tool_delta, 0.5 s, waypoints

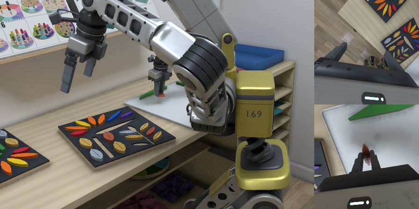R -32 608 1607, -13 98 13, 69 0 72, 21. L -217 282 874, -39 91 11, 28 0 96, 110. Base. Camera 668, -3 38 92, 100 7 0

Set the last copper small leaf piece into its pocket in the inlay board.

R426321485497499517491 L500500500
